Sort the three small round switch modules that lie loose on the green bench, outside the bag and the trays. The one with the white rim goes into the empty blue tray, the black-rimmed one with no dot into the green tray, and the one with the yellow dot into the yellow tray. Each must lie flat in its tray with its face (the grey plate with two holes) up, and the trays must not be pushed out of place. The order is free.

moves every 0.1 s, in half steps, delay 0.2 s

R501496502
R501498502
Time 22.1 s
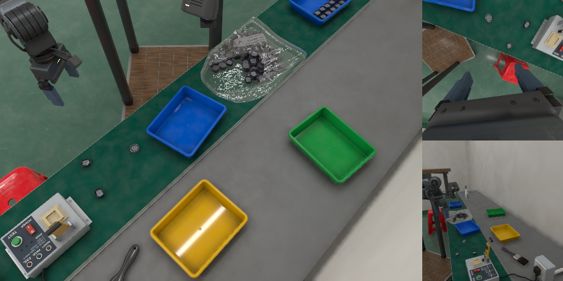C561 R396692397502600496480497402094e343653470

hold
Re498496501
Re498492501
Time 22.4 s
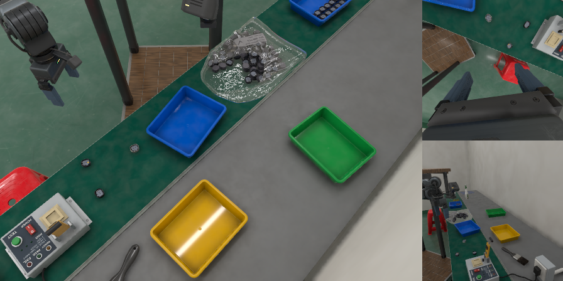C561 R396692397502600496480497402094e343654470

Re497490503
Re497494500
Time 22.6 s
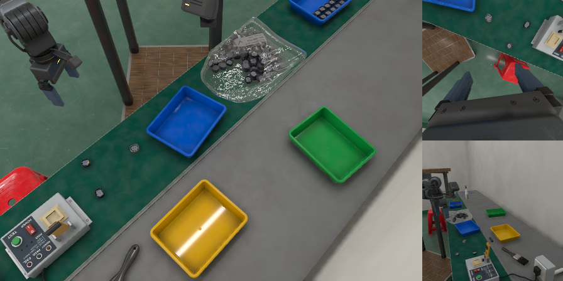C561 R396692397502600496480497402094e342653470

R503498503e497490503
Re498488501
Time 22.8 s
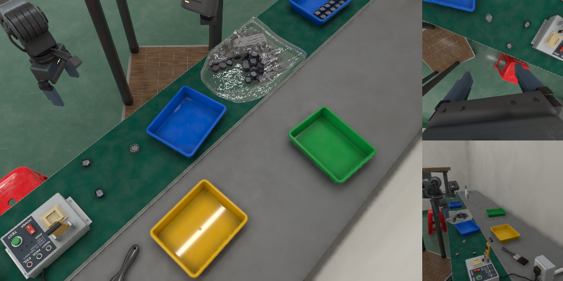C561 R396692397502600496480497402094e342652470

Re498488501
Re497490503
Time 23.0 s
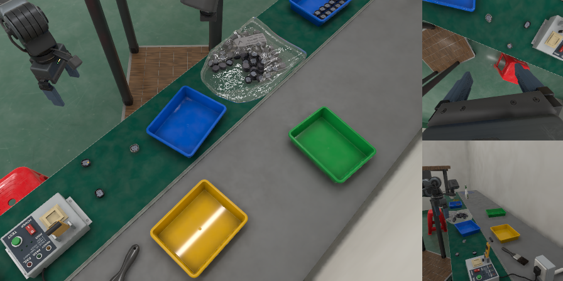C561 R396693397502600496480497402094e342650470

Re497490503
Re498484501
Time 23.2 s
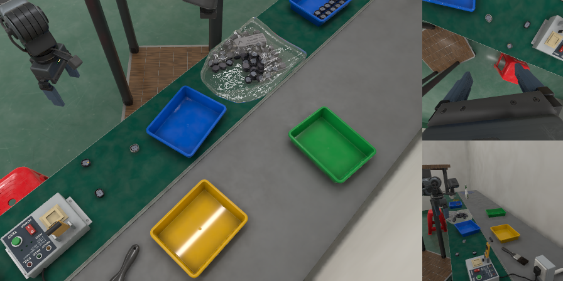C561 R396693397502600496480497402094e342649470

Re498484501
Re498484501
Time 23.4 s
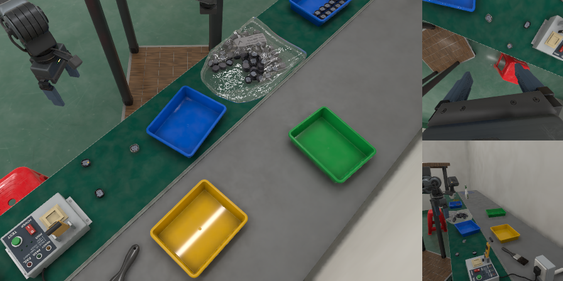C561 R396693397502600496480497402094e342648470

Re497482503
Re498486501
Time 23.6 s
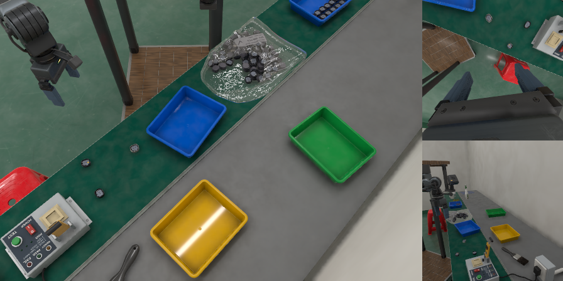C561 R396692397502600497480497402094e342646471

Re501494502
R503494503e501490502
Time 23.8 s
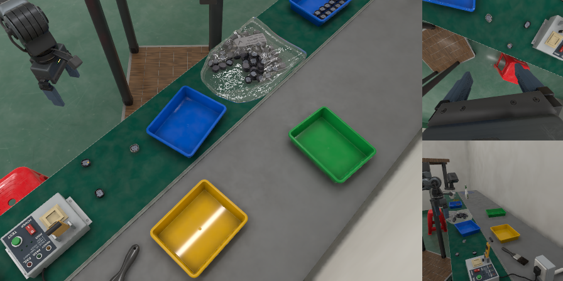C561 R396693397502600497480497402094e341644471

Re503482503
Re501482502
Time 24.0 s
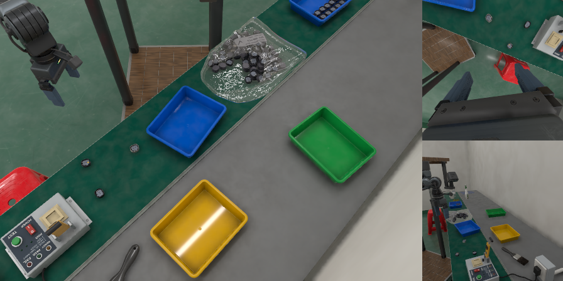C561 R396692397502600497480497402094e341643471

Re501482502
Re501486502
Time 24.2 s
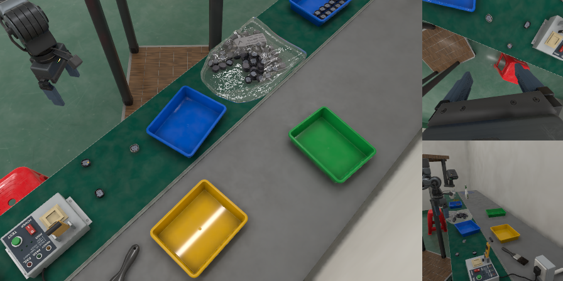C561 R396692397502600497480497402094e342641471

Re501488502
R501496502e501490502
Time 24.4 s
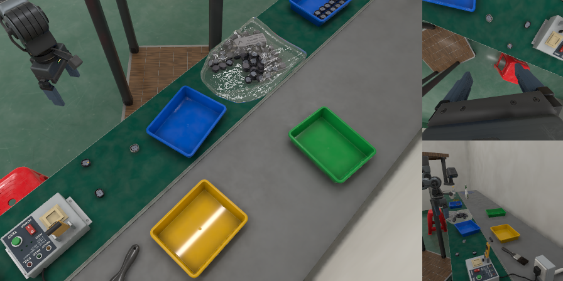C561 R396693397502600497480497402094e342640471

Re500492503
hold
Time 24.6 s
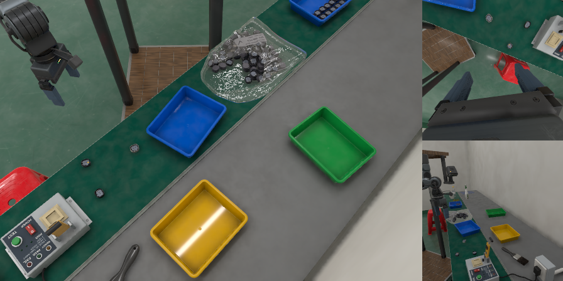C561 R396692397502600497480497402094e342639472

R503494503
hold
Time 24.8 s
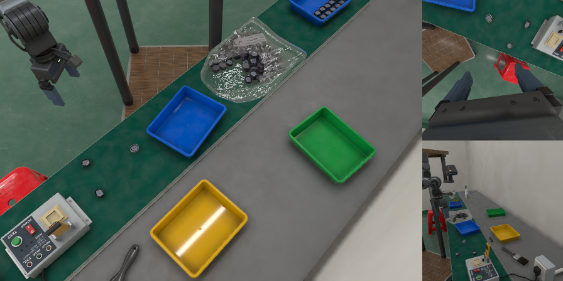C561 R396693397502600496479497402094e342638472

hold
hold
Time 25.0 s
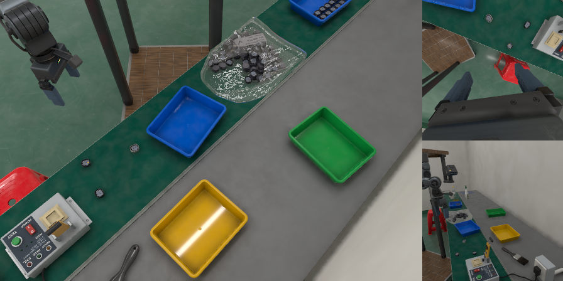C561 R396692397502600496480497402094e342638472

R510512497498504494500
R521532494497508490500
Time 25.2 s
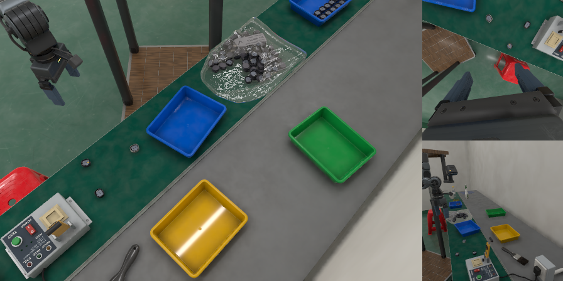C561 R396692397502600496480497402094e342638472

R534552488496514483500
R543564483495518478500e515572503
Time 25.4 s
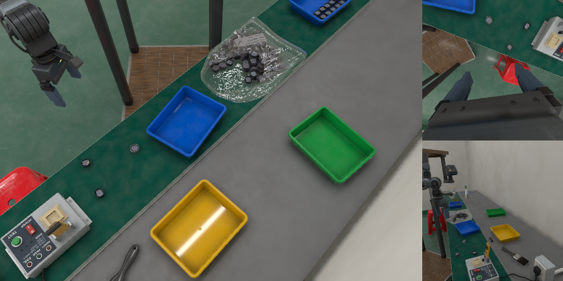C561 R398696396505600495477497403094e342642472

R552574481493520475500e519580511
R553578480490522475460
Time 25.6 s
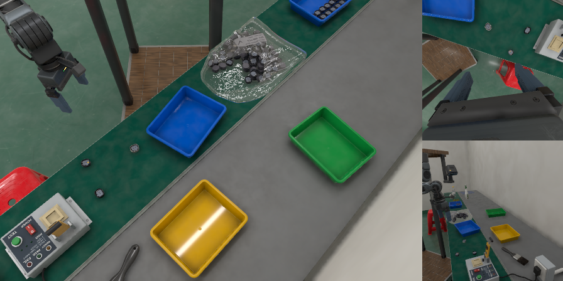C561 R402703394513599494470498405094e344650472

R555580479489522473460
R552578478489522473460
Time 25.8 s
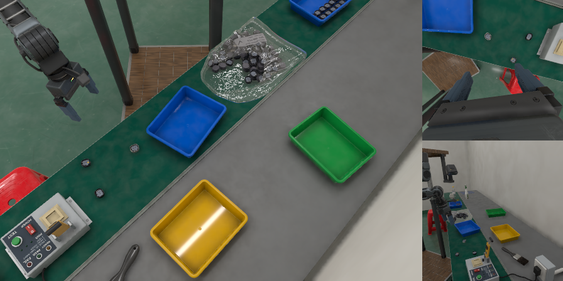C561 R409714391523596488461498408094e346659474

R553580480487522474500e540596534
R552580481486522476500e547592539
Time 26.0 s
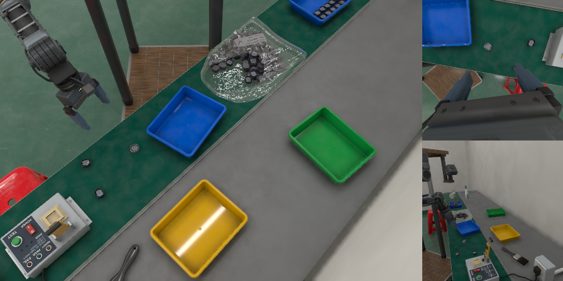C561 R413720390530594484455498411094e350670477

R547582482486522476464e554590544
R543582483486522476500e560588549
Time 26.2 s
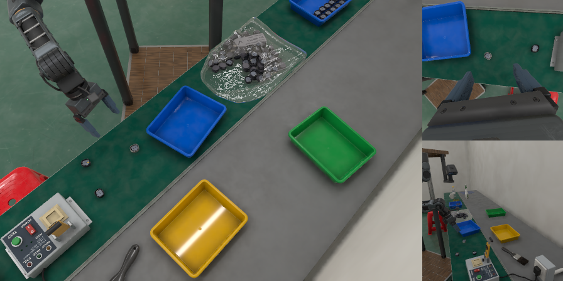C561 R418730387536590477448499415079e355679481

R537582485484520477500e561580551
R530576489484520480500e559568550
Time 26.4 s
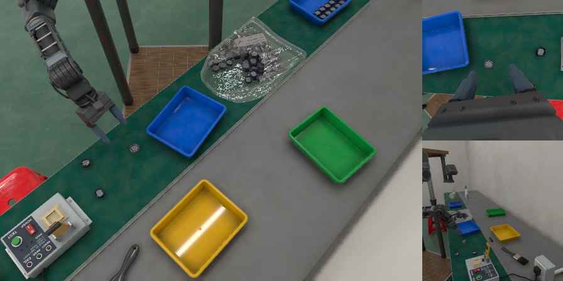C561 R422739386542585469441500419061e361689486

R519564492486516486500
R512552496488514489500
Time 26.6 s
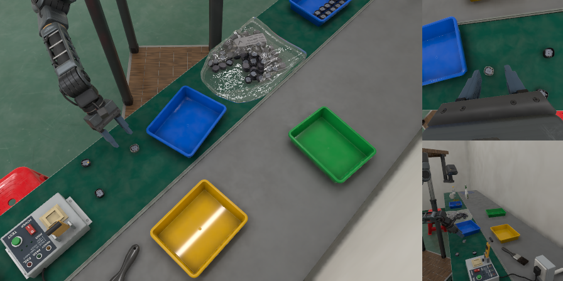C561 R426748384546580461436500423052e367696491

R507536499492510491500
R504524502495506494500
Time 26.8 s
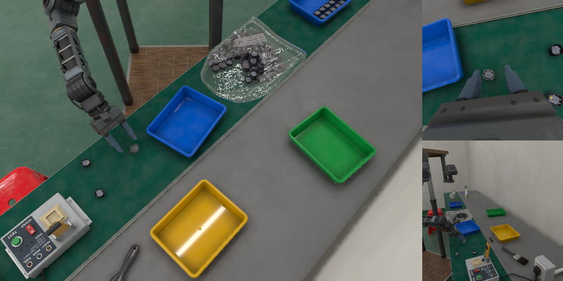C561 R427755384548575455431500427052e372701495

R501510502
hold
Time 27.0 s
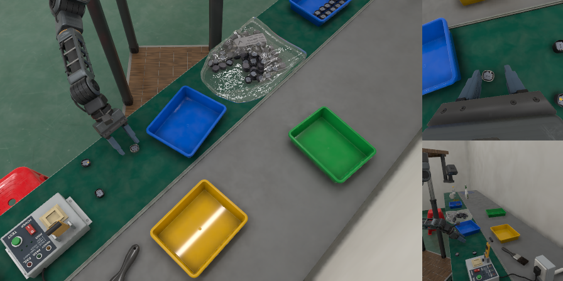C561 R427757384548574453430500428052e374702497

hold
hold
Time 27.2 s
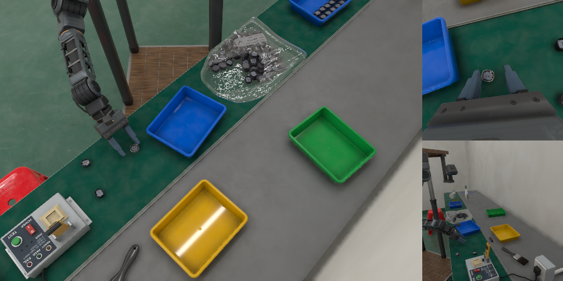C561 R427757384548574453430500429052e374703497

hold
R500494503
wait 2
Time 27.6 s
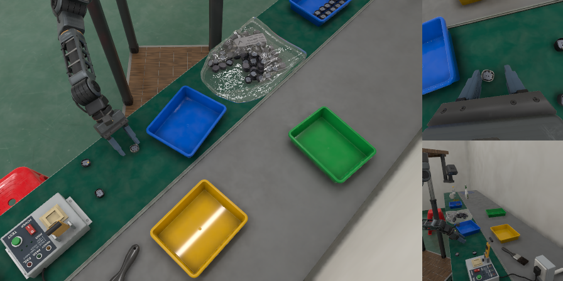C561 R427757384548574453430500428052e374703497

hold
R510496502
R518498503
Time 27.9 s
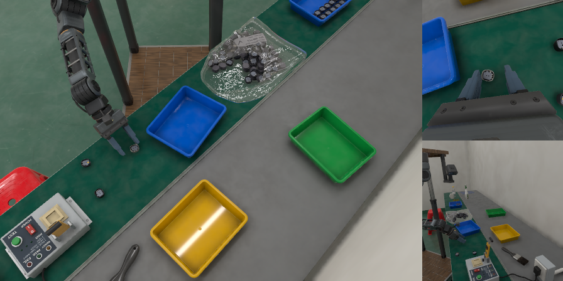C561 R427757384548574453430500429052e374703497

R524504504
R522510505500500500493
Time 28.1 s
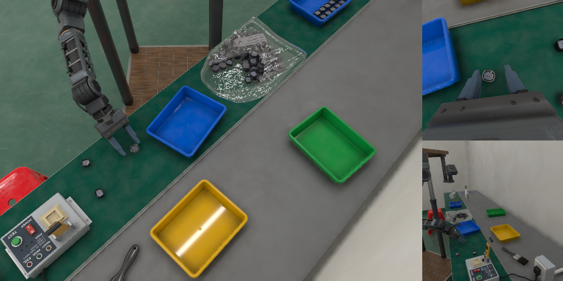C561 R429757384548574453430500428052e375703497

R517516505
R510520502500500500489
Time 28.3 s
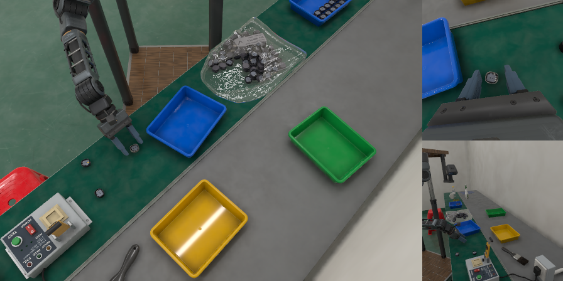C561 R431759384548574453430500428052e376704497

R504516502
R501510502
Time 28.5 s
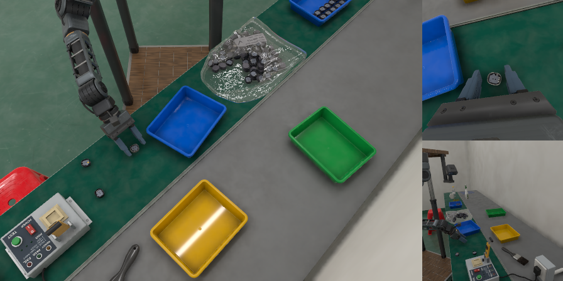C561 R432761384548574453430500428050e377705497

hold
R504508505502500499460
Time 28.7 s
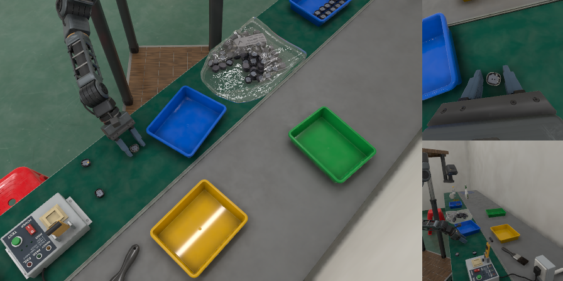C561 R432761384548573452430499429042e377705497

hold
hold
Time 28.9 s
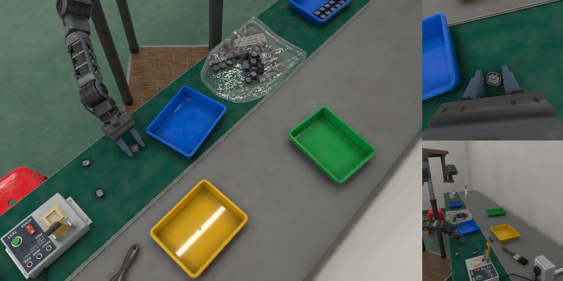C561 R432761384549573451430499429031e377705497

hold
hold
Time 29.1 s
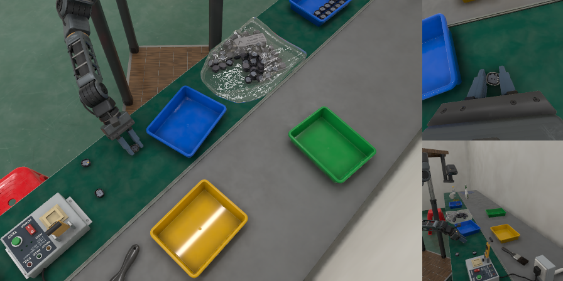C561 R432761384549573451430499429029e378705498

hold
R503488503504496502500
R500466503504494502500
R501430502500494500500e473476489
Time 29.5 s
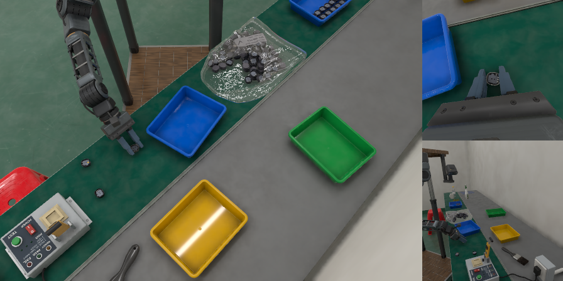C561 R432761384549573452430499429029e377705497

R512412506500492500500
R540414511500488500500
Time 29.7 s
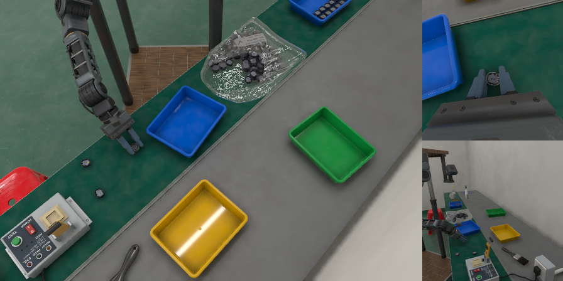C561 R432757384549574454432500427029e374703496

R568428520500488500500
R590454525500488500500
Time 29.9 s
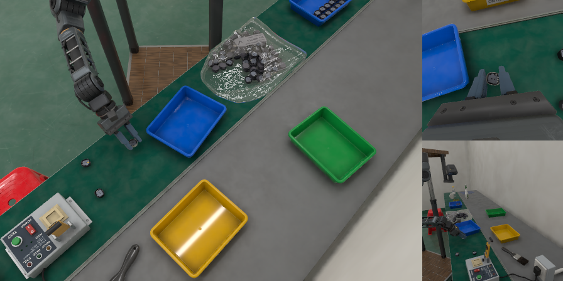C561 R436746385551574456435500424029e372701494

R602480528501488502500e551544487
R608496528501488502500e568556489
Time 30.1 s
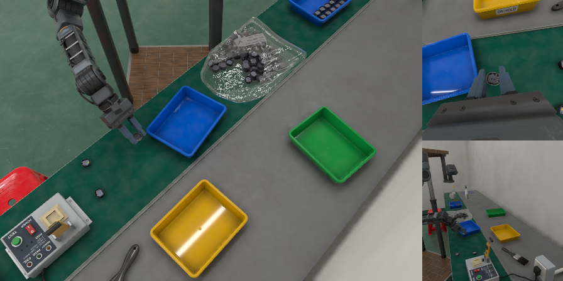C561 R442741387552574458437500422029e374702492

R608502528500490500500e582560496
R598516526500490500500e570546495
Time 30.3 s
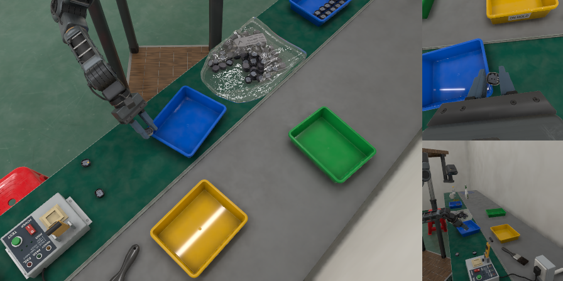C561 R456740390554575461442500419029e381708491

R582530521500490500500e549530491
R559542516501492502500
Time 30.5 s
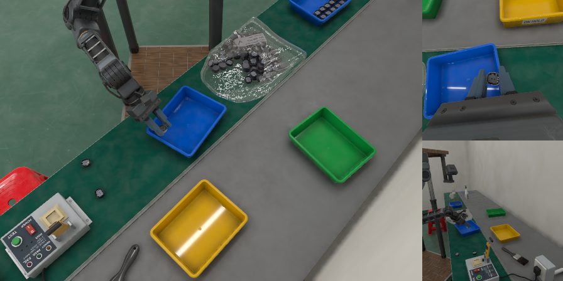C561 R464741393555575463444500417029e389714491

R538546513500494500500
R522538508500494500500
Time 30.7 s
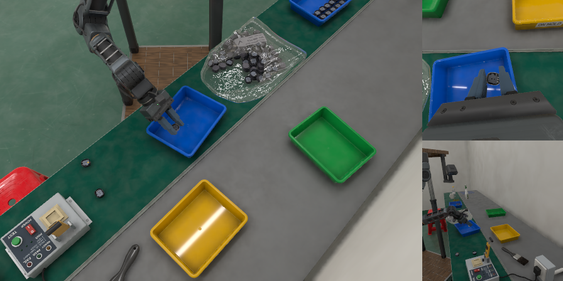C561 R473747395556575465447500415029e392716490

R509524505
R504510502
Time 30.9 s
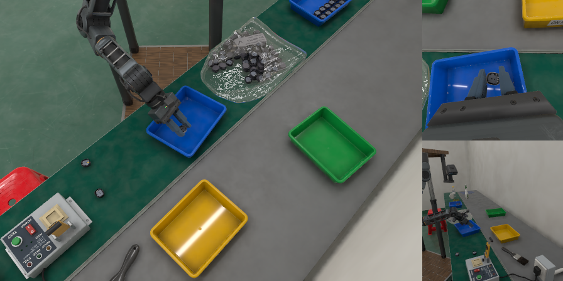C561 R476751396557575467449500414029e393716490

R500502503
hold
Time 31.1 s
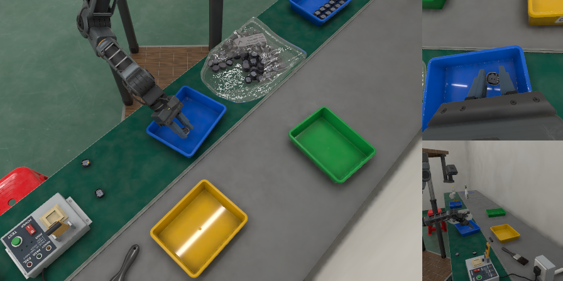C561 R476753396557575467450500414029e393716489

hold
R500512500
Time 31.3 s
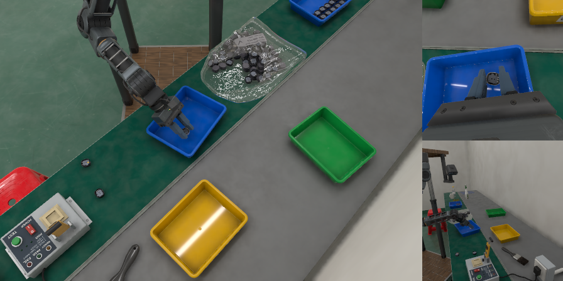C561 R476753396557575467449500414029e393716490

R500528500
R501530502
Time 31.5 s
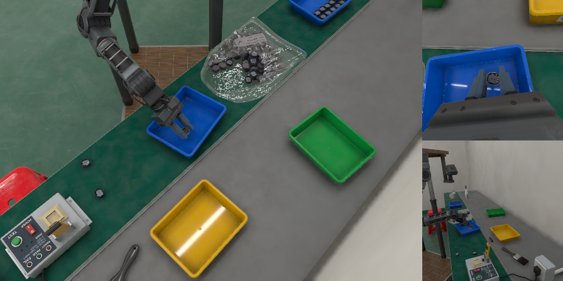C561 R476754396557575467449500414029e393716490

R500524503
R500516503
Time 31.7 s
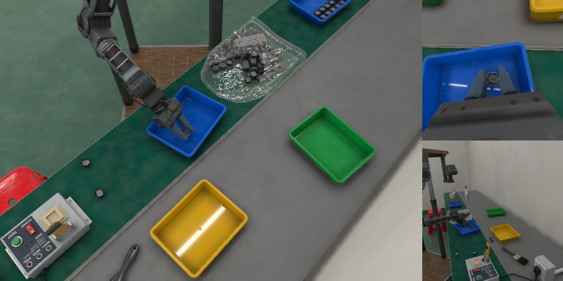C561 R476757396557575467449500414029e393716490

R500508503498500501514
hold
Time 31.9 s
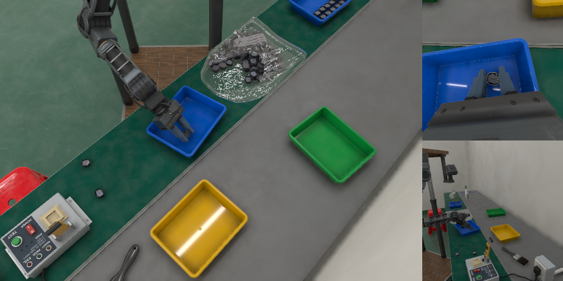C561 R476760396557575467449500414029e393716490

R500498500500500500500
hold
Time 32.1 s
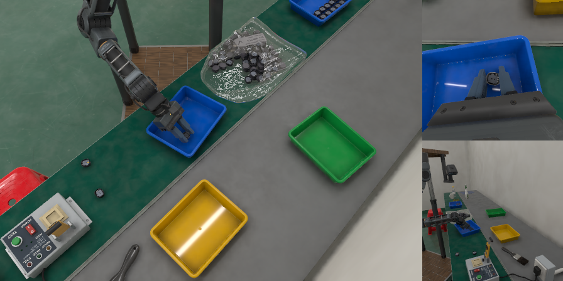C561 R476761396557575466449500414029e393716490

hold
hold
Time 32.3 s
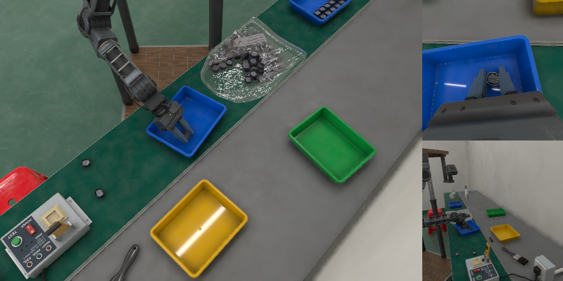C561 R476761396557575467449500414035e393716490

hold
hold
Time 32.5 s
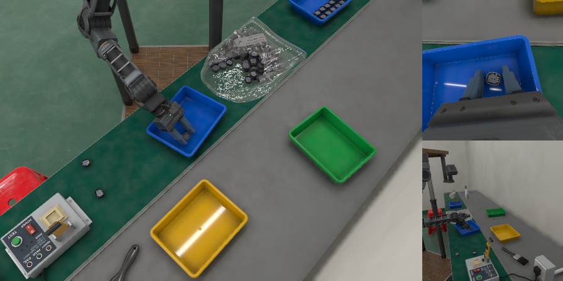C561 R476761396557575467449500414043e393716490

R496476501500506500500
R489454499500514500500
R474432493499524498500
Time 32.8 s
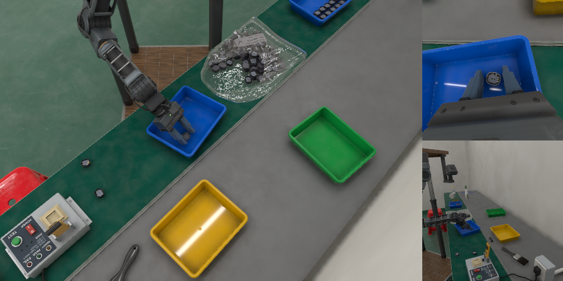C561 R476759396556575466448500415043e393716490

R457422486499532498500
R434428479499536498500e523508538
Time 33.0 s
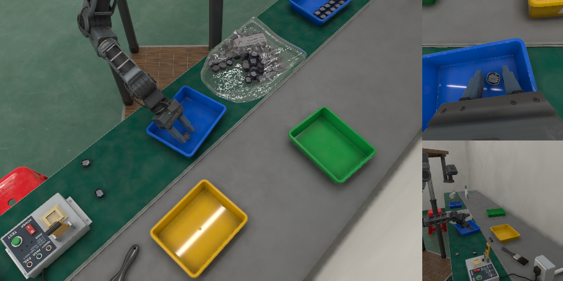C561 R475755395555575463444500417043e393716493

R413446472499538498509e534512542
R400468468499538498500e529510539
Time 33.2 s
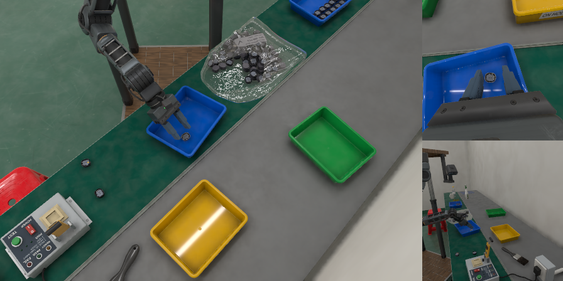C561 R469747394550575456434500425043e395717496

R394486467498538501500e538512534
R391494467498538501500e538512528
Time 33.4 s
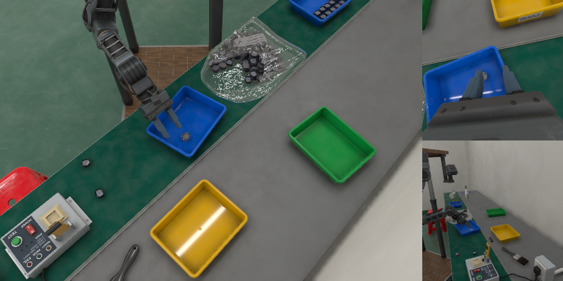C561 R460742390544574449424500435043e398718501

R391496467499538498500e532510518
R390498468499538498500e546516509
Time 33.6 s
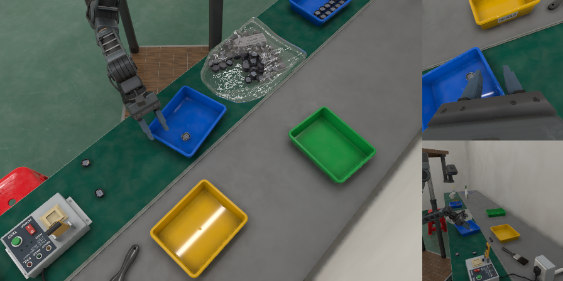C561 R446741386534574442414500449052e402719504

R390498468498538501500e551520500
R391496467498540501500e541516487
